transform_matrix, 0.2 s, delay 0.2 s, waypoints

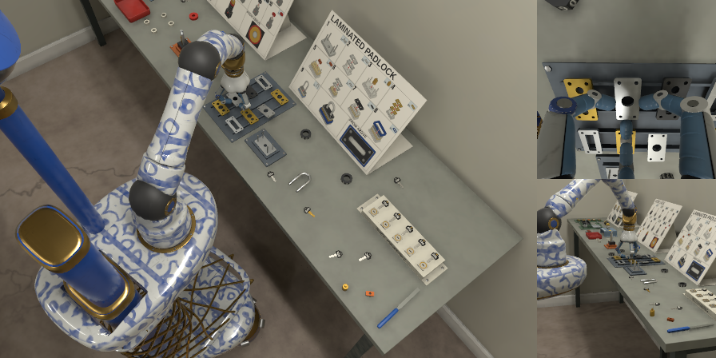R 547 168 12, -1 -1 -100, 71 -71 0, 35, tips 0 -25 133, 23 14 133, -21 12 133. Base. Camera -172 -545 1285, 38 31 -87, 62 -78 0
matrix: 0.708 0.706 -0.012 0.547 0.706 -0.708 -0.011 0.168 -0.017 -0.001 -1.000 0.012; gripper: 0.035; thumb: 0.000 -0.025 0.133; index: 0.023 0.014 0.133; middle: -0.021 0.012 0.133
base: 0.000 0.000 0.000

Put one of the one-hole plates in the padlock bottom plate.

matrix: 0.708 0.706 -0.013 0.546 0.706 -0.708 -0.011 0.167 -0.017 -0.001 -1.000 0.012; gripper: 0.019; thumb: 0.000 -0.023 0.131; index: 0.019 0.011 0.131; middle: -0.018 0.011 0.131
base: -0.001 0.000 0.000
